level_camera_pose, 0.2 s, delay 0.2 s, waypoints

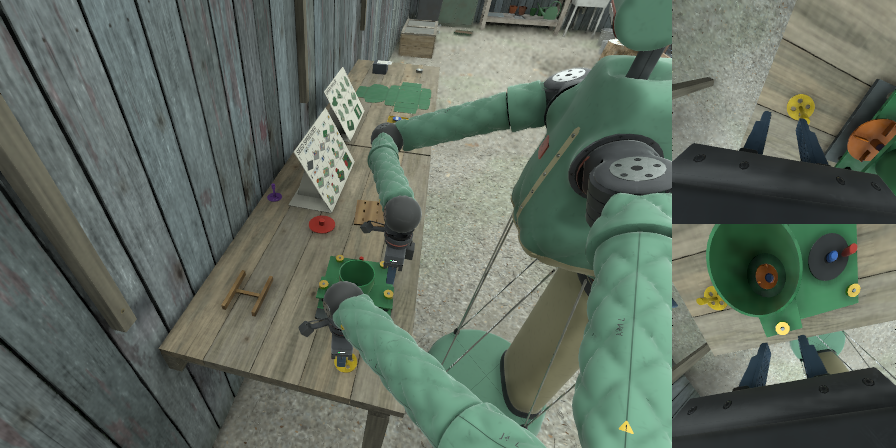R 162 739 647, 0 100 0, 23 0 97, 39. L 26 824 457, 0 100 0, 4 0 100, 36. Base. Camera 944, 1 66 75, 100 -2 0
R541685412500600500523500597039 L506706364500600500504500600036 B500500500

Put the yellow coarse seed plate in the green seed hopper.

R536679420500600500522500598046 L509707372500600501506499600036
